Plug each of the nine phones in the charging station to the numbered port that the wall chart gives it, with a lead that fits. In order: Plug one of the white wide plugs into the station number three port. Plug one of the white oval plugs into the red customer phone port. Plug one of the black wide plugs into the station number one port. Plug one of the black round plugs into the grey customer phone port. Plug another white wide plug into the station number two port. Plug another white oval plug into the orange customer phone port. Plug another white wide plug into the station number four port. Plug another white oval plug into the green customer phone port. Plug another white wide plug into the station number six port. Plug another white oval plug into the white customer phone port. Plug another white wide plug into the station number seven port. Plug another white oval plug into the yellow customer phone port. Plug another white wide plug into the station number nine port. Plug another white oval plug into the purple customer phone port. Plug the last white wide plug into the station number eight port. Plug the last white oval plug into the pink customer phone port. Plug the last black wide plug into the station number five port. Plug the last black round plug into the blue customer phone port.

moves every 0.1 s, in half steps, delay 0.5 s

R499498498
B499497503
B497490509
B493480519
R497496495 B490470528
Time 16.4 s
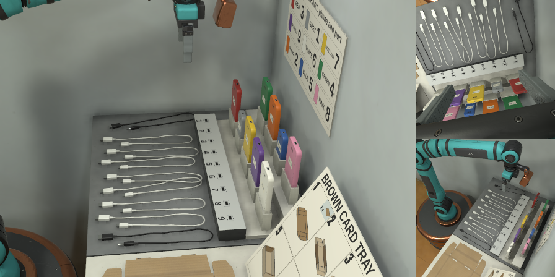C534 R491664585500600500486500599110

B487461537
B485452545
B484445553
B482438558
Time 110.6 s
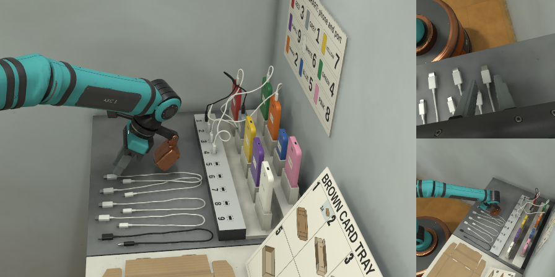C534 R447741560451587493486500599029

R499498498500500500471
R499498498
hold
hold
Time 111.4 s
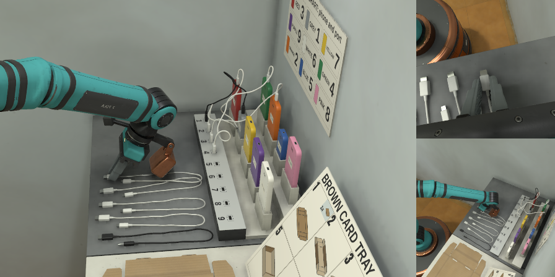C534 R445745560450586492485500599015

R528442502506500467500
R538446502505502462500
R551460503506502459500
R561474504506500457500
R567480505508500455500
R568482506507500454500
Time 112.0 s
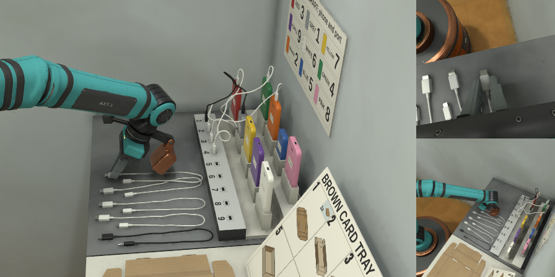C534 R447740561457590494485500599015

R567480505507500454500
R567482505507500454500
R568482503508500455500
R568480503508500455500
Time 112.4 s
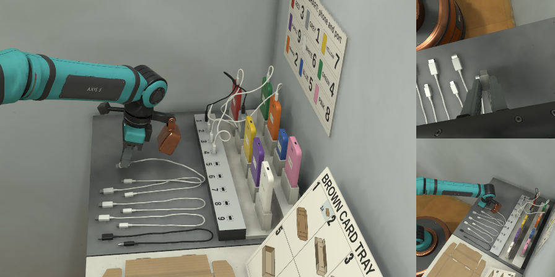C534 R456734561481598497485500599015

R568478503506500457500
R567476505507500454500
R567478505507502454500
R567478505507500454500
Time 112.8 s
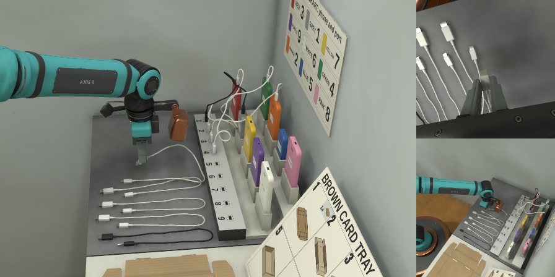C534 R468731562508600501486500599015

R566476503506500457500
R567476502506500457500
R570482495508500455500
R573492486507500454500
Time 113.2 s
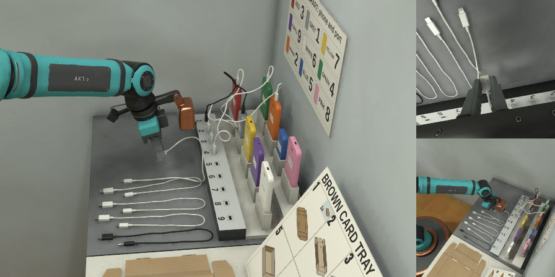C534 R481727563534594505486500599015

R578506472507500454500
R580518461506500457500
R575524457505500462500
R563522461504500468500
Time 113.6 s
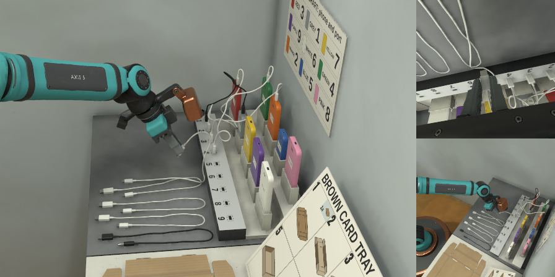C534 R493723564558581508486500599015

R544516469503500476500
R529510479503500483500
R515504487
hold
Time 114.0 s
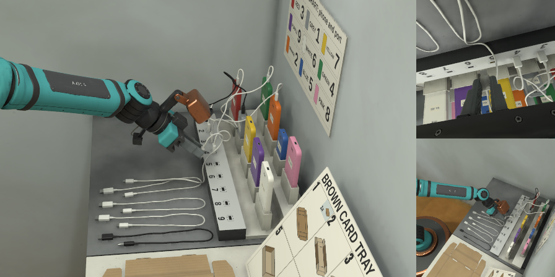C534 R507724559577562511486500599015

hold
hold
hold
hold
